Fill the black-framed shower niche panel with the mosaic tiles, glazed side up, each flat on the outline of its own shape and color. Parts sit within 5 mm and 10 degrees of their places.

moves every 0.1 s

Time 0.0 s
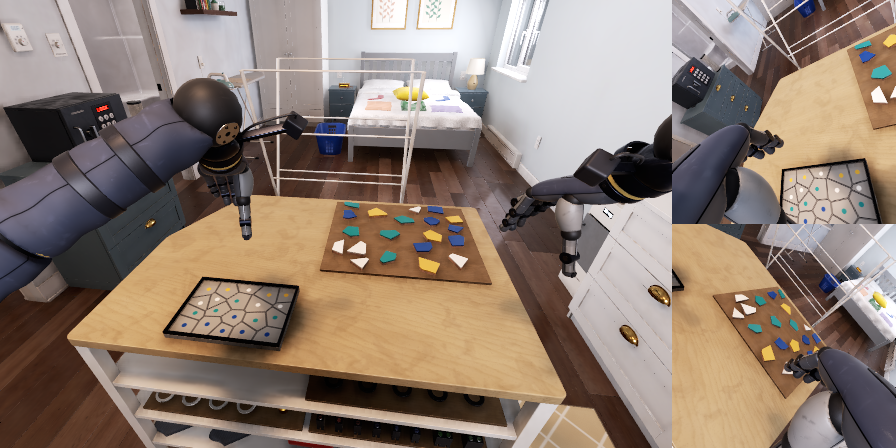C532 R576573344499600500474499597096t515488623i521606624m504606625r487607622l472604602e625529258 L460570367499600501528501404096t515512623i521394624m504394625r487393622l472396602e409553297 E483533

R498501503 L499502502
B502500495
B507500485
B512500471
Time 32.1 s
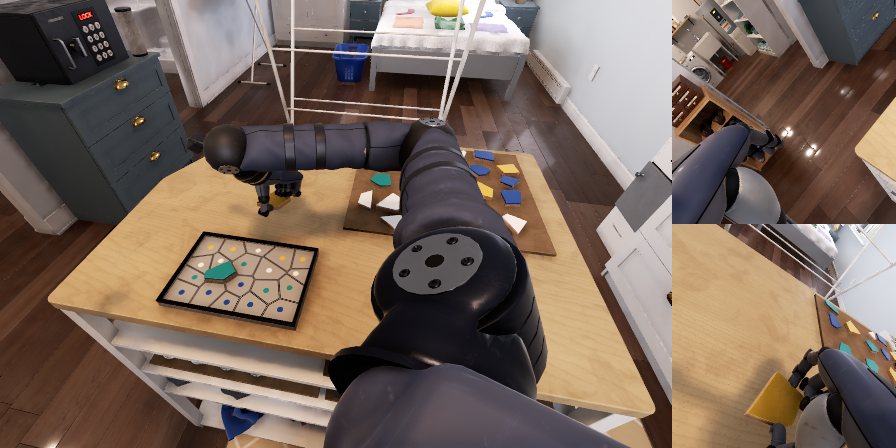C544 R467612377501600500547500588026t517519607i516576608m506545563r490543556l478542551e537569359 L377566299499600500587501450096t515512623i521394624m504394625r487393622l472396602e389548212 E439544

R447501469500477501500
R450502467500478500500
R454503466500479500500
R461505469500481501500
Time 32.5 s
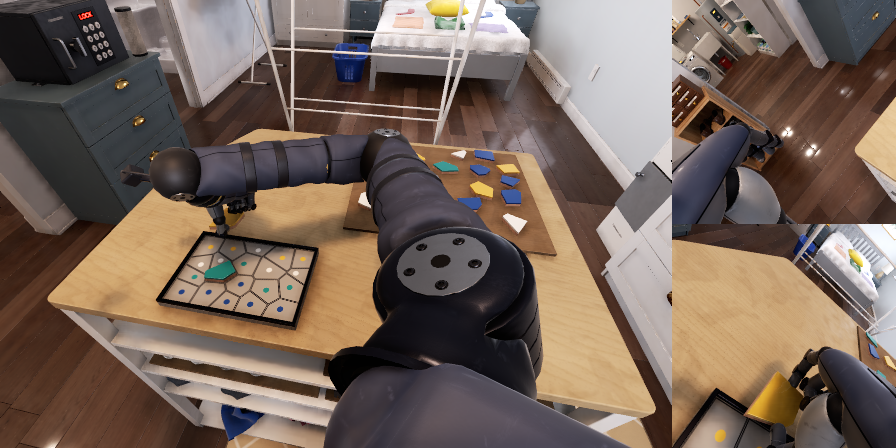C544 R446613364501600500516500599026t517519607i516576608m506545563r490543556l478542551e520573359 L377566299499600500587501450096t515512623i521394624m504394625r487393622l472396602e389548212 E439544

R469505474500485501500
R480506482500490501500
R489507490500495500500
R496508496500498500500
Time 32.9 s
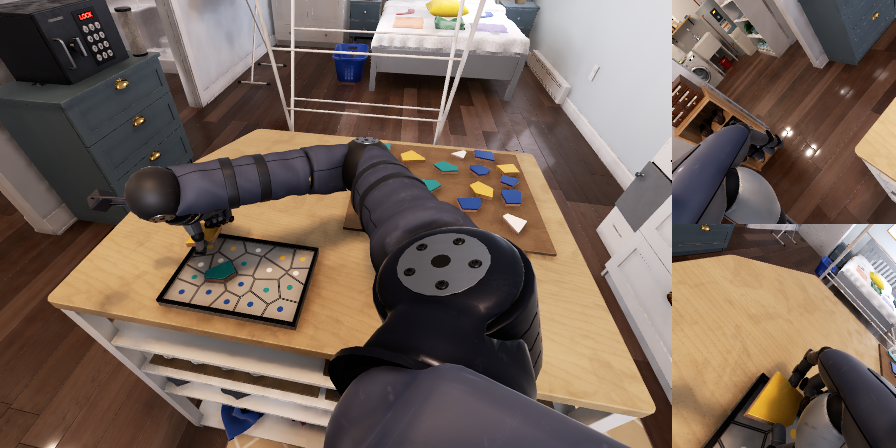C544 R438615357501600501503499600026t517519607i516576608m506545563r490543556l478542551e513576358 L377566299499600500587501450096t515512623i521394624m504394625r487393622l472396602e389548212 E439544

R499509499
R500507500
hold
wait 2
R501503499500499501500
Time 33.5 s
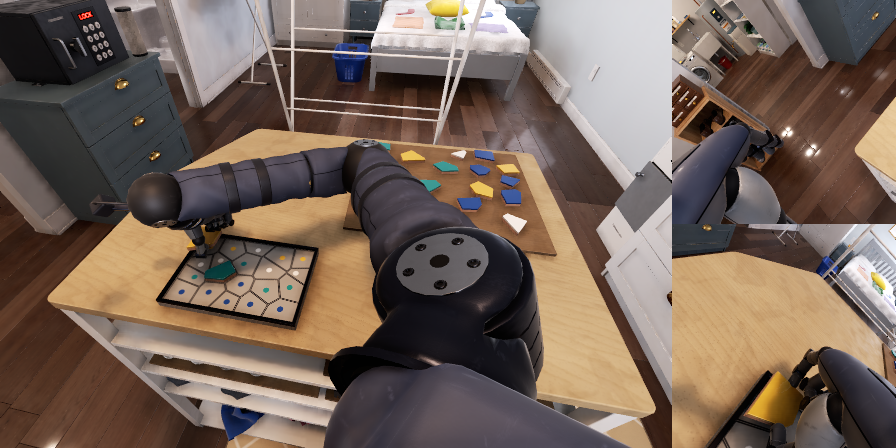C544 R437617357500600500503500600026t517519607i516576608m506545563r490543556l478542551e513577358 L377566299499600500587501450096t515512623i521394624m504394625r487393622l472396602e389548212 E439544

R501506498500498500500
R501506499
R500506500
R500505501
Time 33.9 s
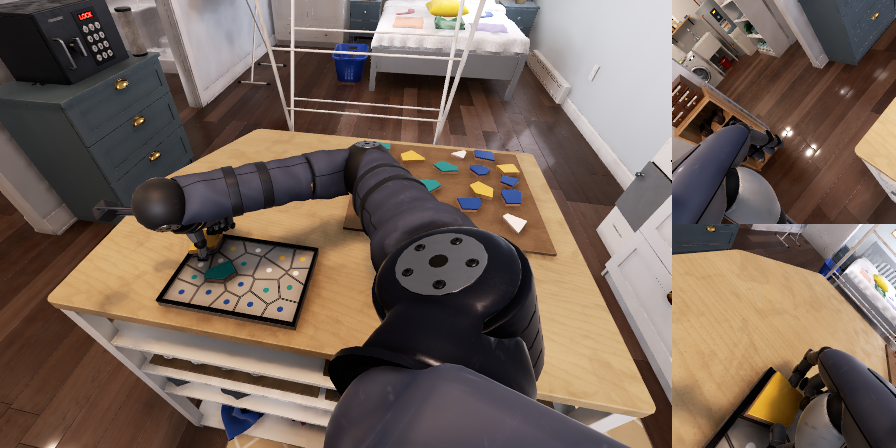C544 R438619357500600500501500600026t517519607i516576608m506545563r490543556l478542551e513578358 L377566299499600500587501450096t515512623i521394624m504394625r487393622l472396602e389548212 E439544

R500504501
R500503501
R499503501t499505499i501494499
Rt500502500i501498500
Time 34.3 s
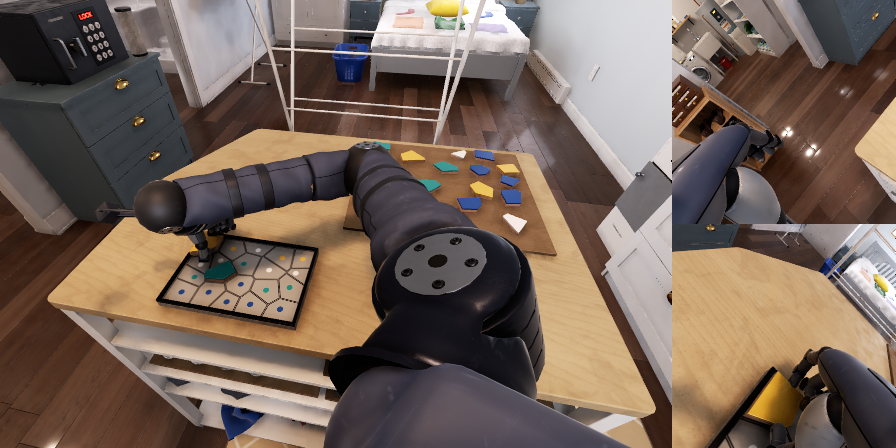C544 R437620357500600500501500600026t516519607i516576607m506545563r490543556l478542551e513578358 L377566299499600500587501450096t515512623i521394624m504394625r487393622l472396602e389548212 E439544

Rt500499500i500501500
Rt499498500i499502500
Rt500498500i499503500
Rt499499501
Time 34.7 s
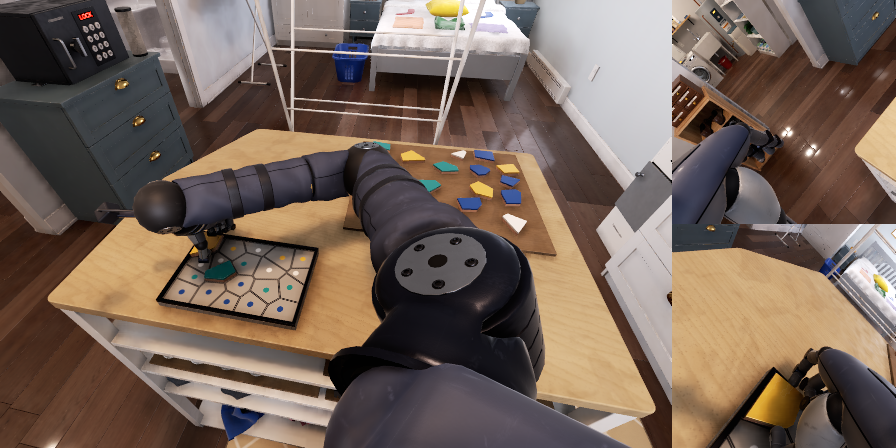C544 R437620357500600501501499600029t516516607i516577607m506545563r490543556l478542551e513578358 L377566299499600500587501450096t515512623i521394624m504394625r487393622l472396602e389548212 E439544

Rt501499501
Ri500502501
R500500500
R500494500t500500499
R501487500e500489503
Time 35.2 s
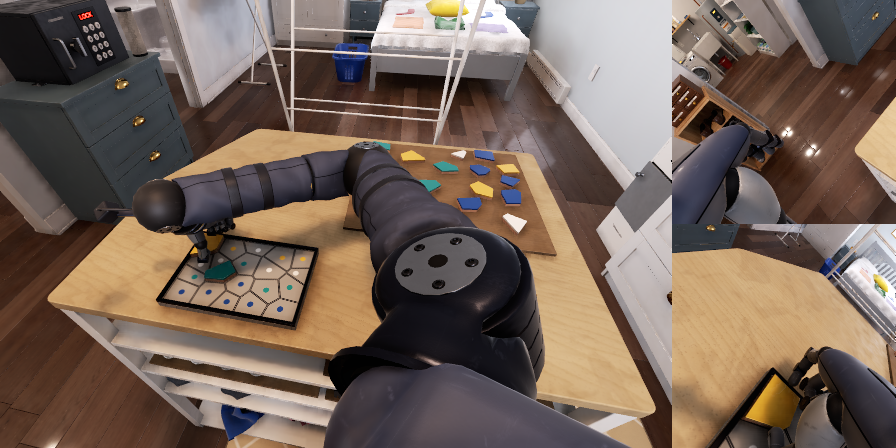C544 R437619357500600500501500600031t517516608i516579608m506545563r490543556l478542551e513578358 L377566299499600500587501450096t515512623i521394624m504394625r487393622l472396602e389548212 E439544

R503478498m500499504r500499502l500500502
R505474496i500499500m500498507r500498506l501498505e501484504
R504483497m500498508r500499504l501496505e500487503
R502494499m500500506l501498505
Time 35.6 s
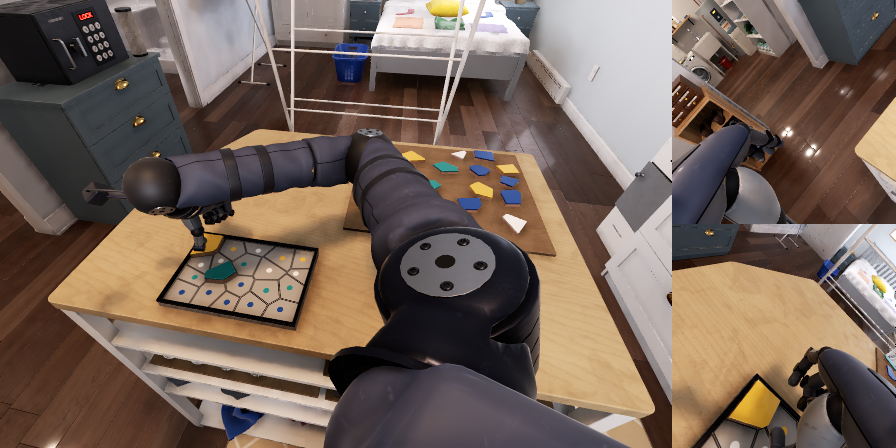C544 R439610356500600501501499600030t516516607i516579608m506543570r490541560l478540555e513573359 L377566299499600500587501450096t515512623i521394624m504394625r487393622l472396602e389548212 E439544

Rm500501504r500498504l500500503
Rl500500503
R501501500
R505501501500501500500m500500501r500500502
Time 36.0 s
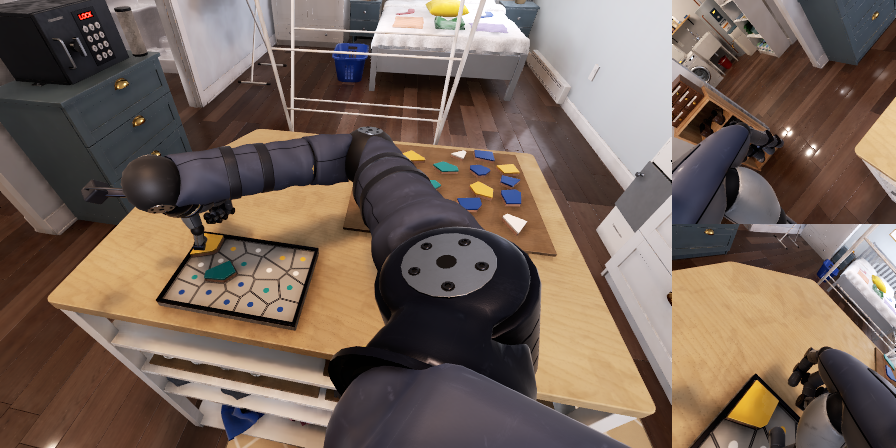C544 R439610356500600500501500600030t516516607i516578608m506544574r490539564l478539559e514572359 L377566299499600500587501450096t515512623i521394624m504394625r487393622l472396602e389548212 E439544

R512501503500503500500e511492503
R525501507500505500500r500501501e521485504
R536500510500507500500r500501501
R549500513499510500500
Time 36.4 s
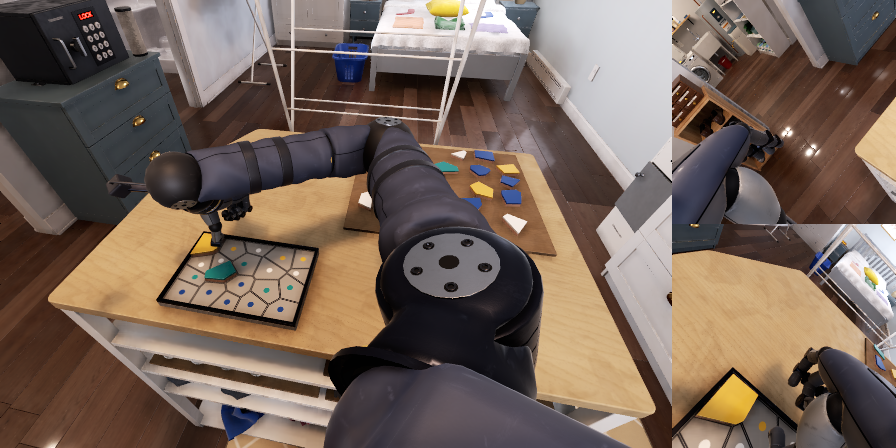C544 R449610359500600500508500600030t516516607i516578608m506544574r490540566l478539559e523568360 L377566299499600500587501450096t515512623i521394624m504394625r487393622l472396602e389548212 E439544

R558501516499513500500
R561500517500514500500
R562500517500514500500
R561500517500513500500
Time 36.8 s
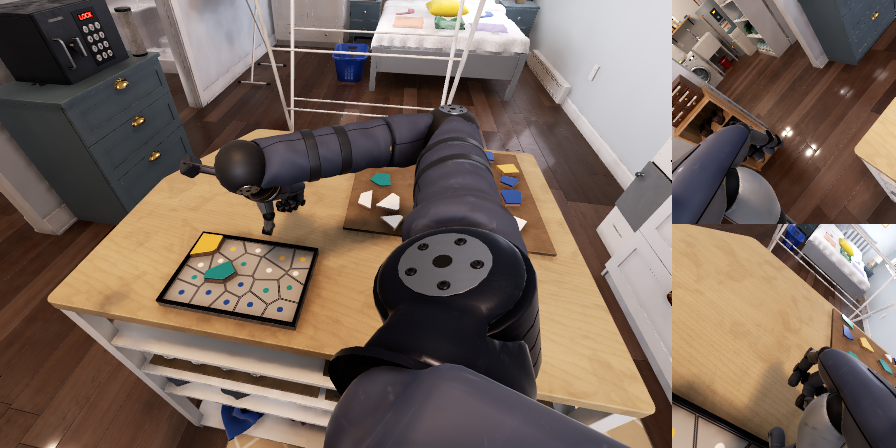C544 R475610365499600500528500596030t516516607i516578608m506544574r490540566l478539559e547562357 L377566299499600500587501450096t515512623i521394624m504394625r487393622l472396602e389548212 E439544

R561500517500513499500
R562500517500514499500
R562501517500514499500
R561501517500513500500
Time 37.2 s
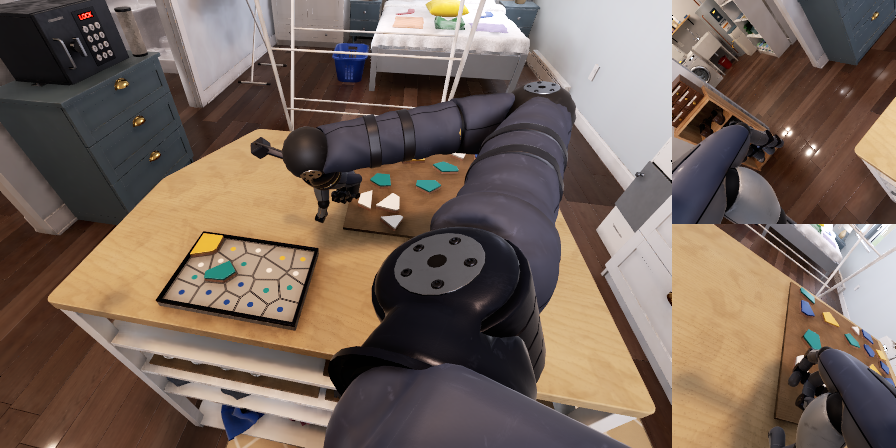C544 R502610373500600500547500588030t516516607i516578608m506544574r490540566l478539559e569550346 L377566299499600500587501450096t515512623i521394624m504394625r487393622l472396602e389548212 E439544

R561500517500513500500
R561500517500513500500e535478463
R561500517500514500500
R561501517500514500500
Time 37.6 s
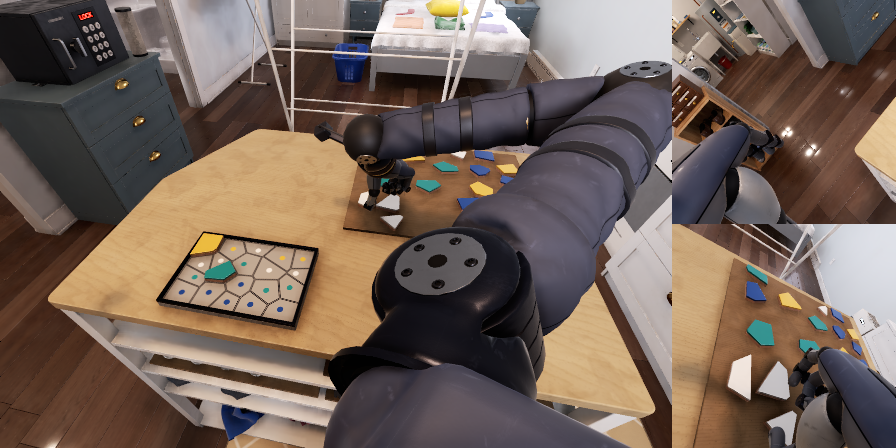C544 R528609379499600500563501577030t516516607i516578608m506544574r490540566l478539559e584539330 L377566299499600500587501450096t515512623i521394624m504394625r487393622l472396602e389548212 E439544

R562501517500513499500
R562500517500513499500
R561500517500514500500e514493475
R561501517501514500500e511496479
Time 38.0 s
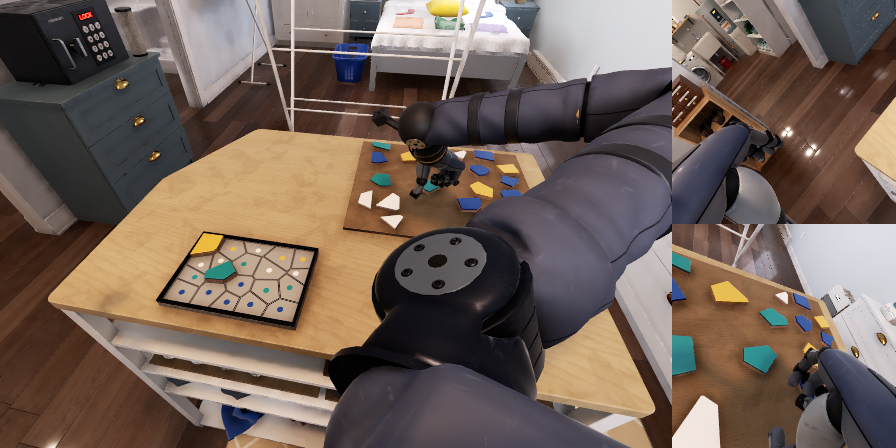C544 R555609386499600499578501563030t516516607i516578608m506544574r490540566l478539559e591534318 L377566299499600500587501450096t515512623i521394624m504394625r487393622l472396602e389548212 E439544

R561501517501513499500e508497484
R559502516500513499500
R554502515500512500500
R544503513500510500500
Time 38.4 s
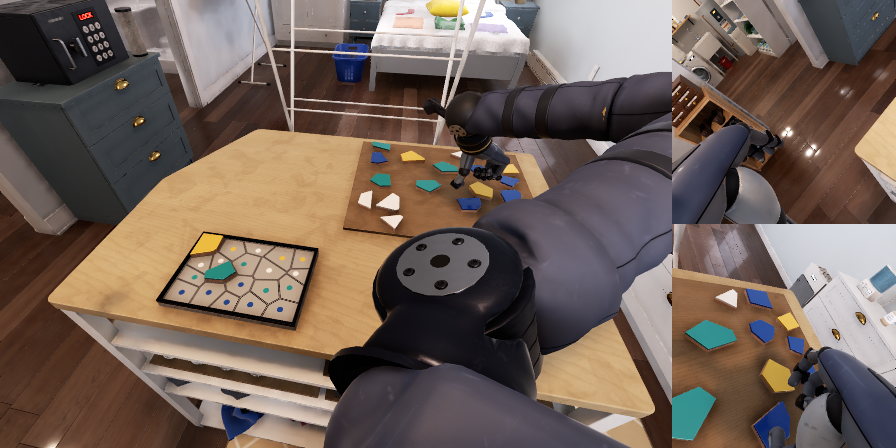C544 R581610393499600499588501547030t516516607i516578608m506544574r490540566l478539559e593534314 L377566299499600500587501450096t515512623i521394624m504394625r487393622l472396602e389548212 E439544

R534503509501507499500
R520504506501504499500
R511504503500502499500
hold
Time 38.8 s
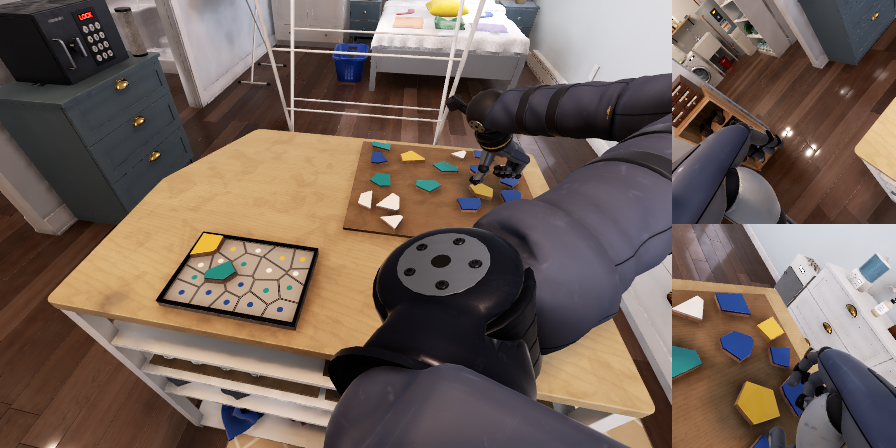C544 R591611396500600500591500541030t516516607i516578608m506544574r490540566l478539559e593535314 L377566299499600500587501450096t515512623i521394624m504394625r487393622l472396602e389548212 E439544

hold
hold
hold
R498512509500501500500
R497522516
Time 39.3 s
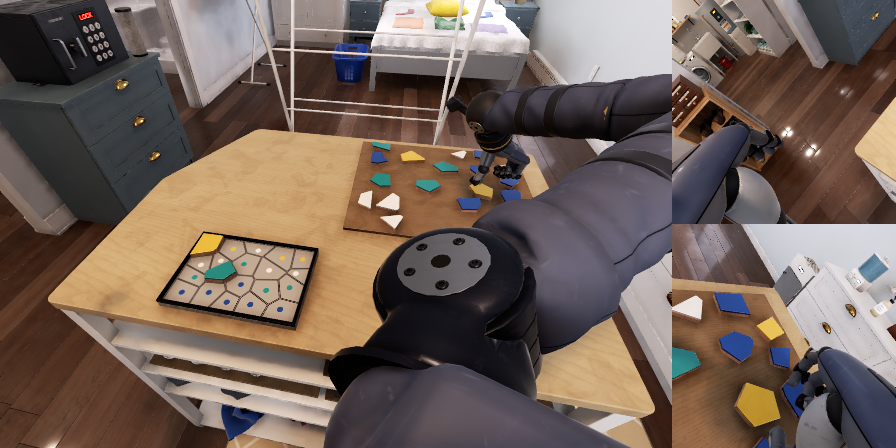C544 R591613397500600500592500540030t516516607i516578608m506544574r490540566l478539559e593536316 L377566299499600500587501450096t515512623i521394624m504394625r487393622l472396602e389548212 E439544

R497525513
R499522505
R500516500
R500511499501500500500
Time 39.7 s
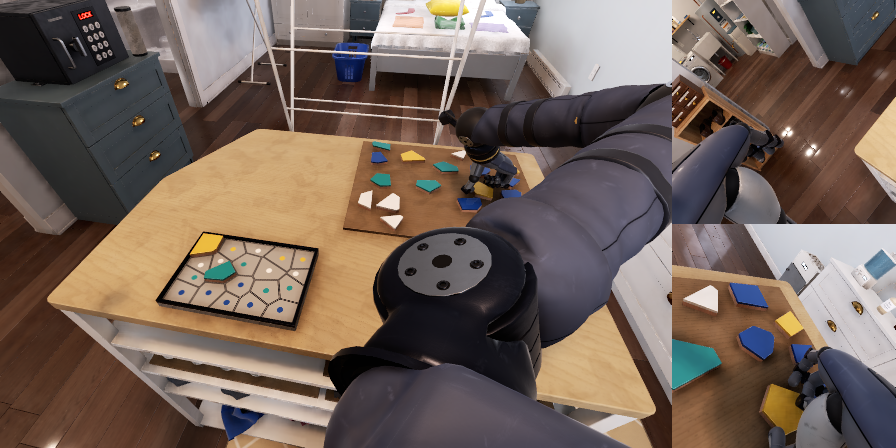C544 R590622400500600499592500540030t516516607i516578608m506544574r490540566l478539559e590539321 L377566299499600500587501450096t515512623i521394624m504394625r487393622l472396602e389548211 E439544

R500506499
R500503500
hold
Rt500503499i500496499
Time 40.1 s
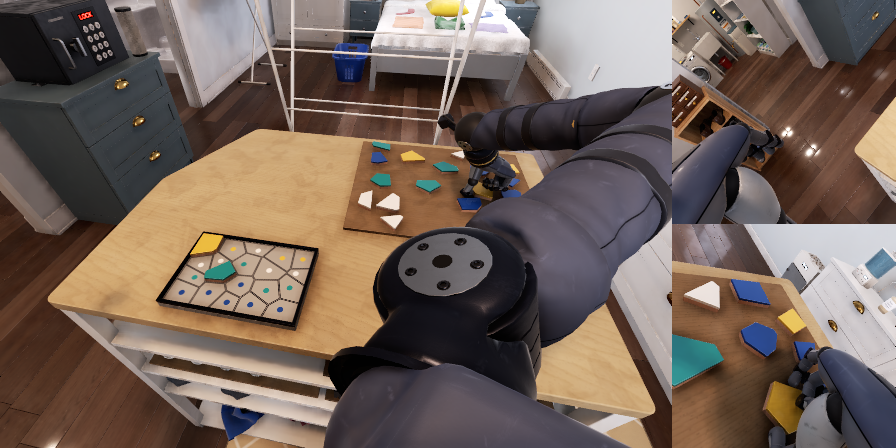C544 R590623400500600500592500540030t516516607i516578608m506544574r490540566l478539559e590539322 L377566299499600500587501450096t515512623i521394624m504394625r487393622l472396602e389548212 E439544

Rt500505499
Rt500505500i500495500
Rt500501500i500499500
Rt500502499i500497499m500500499r500500499
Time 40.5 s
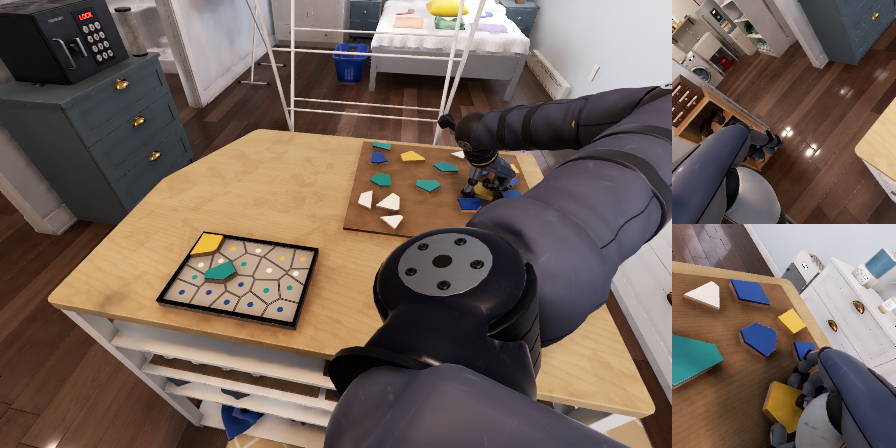C544 R590623400500600500592500540025t516519607i516575608m506544574r490540566l478539559e590539322 L377566299499600500587501450096t515512623i521394624m504394625r487393622l472396602e389548212 E439544

Rt500505499i501495498m500500497r500500497l501501498
Rt500507499i501493498
Rm500500497r500500497l501501497
Rt501508498i501492498m500500497r500500497
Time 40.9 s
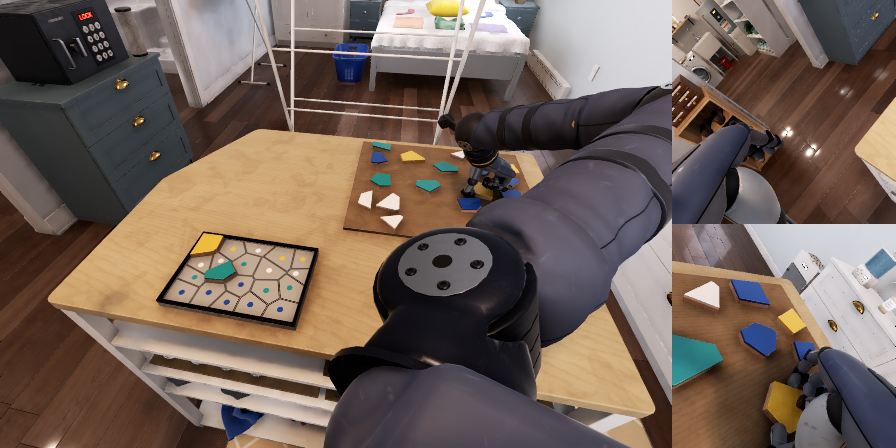C544 R590623400500600500592500540025t516519607i516575607m506544571r490540563l479540557e590539322 L377566299499600500587501450096t515512623i521394624m504394625r487393622l472396602e389548212 E439544

Rm500500497r500500497l500500498
Rm500500497r500500497l500500498
R500500500m500500497r500500497l500500498
R500494500
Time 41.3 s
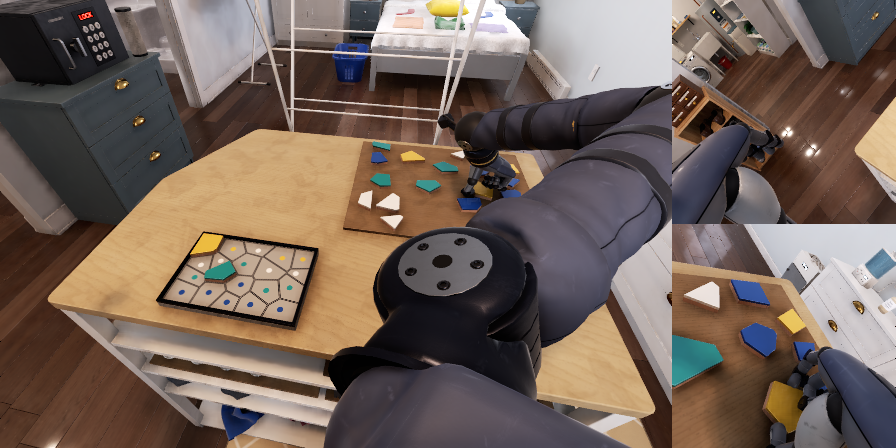C544 R590623400500600500592500540024t517519607i516575608m506544567r490540559l479540554e590539322 L377566299499600500587501450096t515512623i521394624m504394625r487393622l472396602e389548212 E439544

R499487499m500500497r500501497l500501498
R495483498500497500500
R488483496500492500500e506494487
R478486492500484500500m500501498r500501499l500501498e508493483
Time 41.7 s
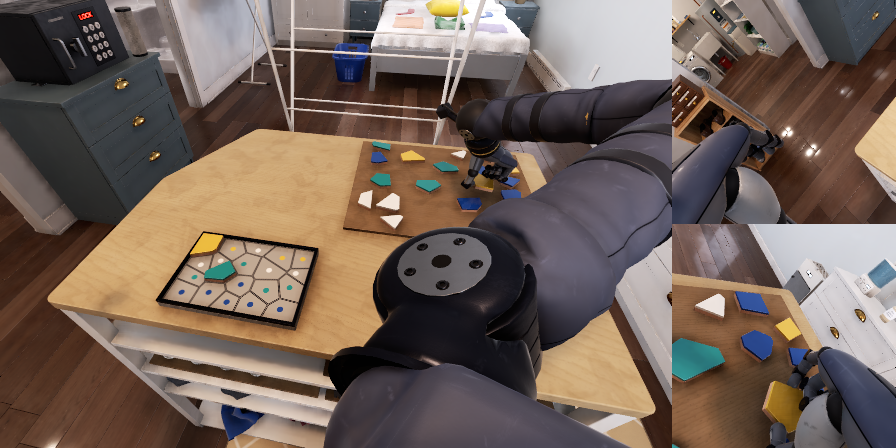C544 R587615399500600500588500547024t517519607i516575608m506544564r490541557l478541552e592537318 L377566299499600500587501450096t515512623i521394624m504394625r487393622l472396602e389548212 E439544

R467490488500477500500e508491481
R456493484500469500500e507491481
R447496481500464500500r499502499
R443499480500461501500
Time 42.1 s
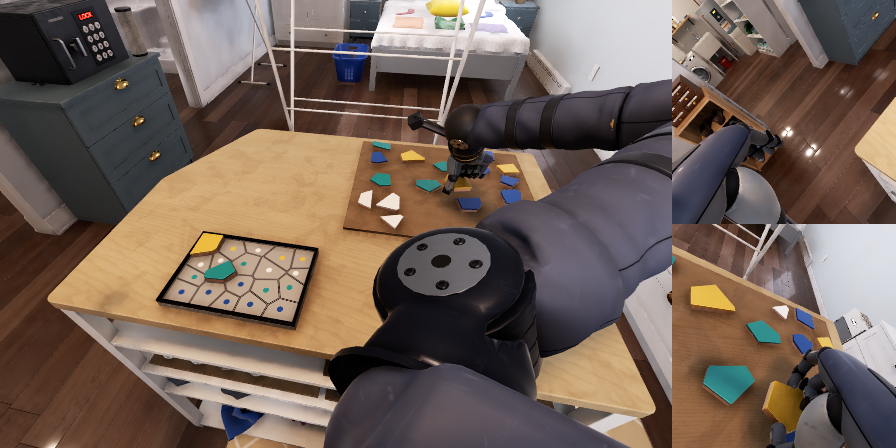C544 R567612393501600500556499583025t517519607i516575608m506545563r490543556l478542551e594534311 L377566299499600500587501450096t515512623i521394624m504394625r487393622l472396602e389548212 E439544

R442501480499460501500
R443501480499460501500
R443501480500461501500
R443501480500461501500
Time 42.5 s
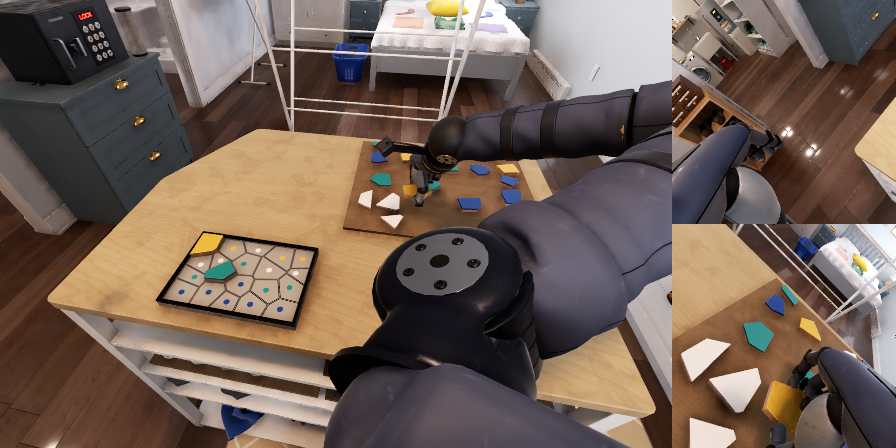C544 R542612384501600500501500600025t517519607i516575608m506545563r490543556l478542551e595532309 L377566299499600500587501450096t515512623i521394624m504394625r487393622l472396602e389548212 E439544

R442502480500460501500e495496508
R442502480500460501500e492495513
R443502481500460501500e487492519
R443501481499461501500e483491525
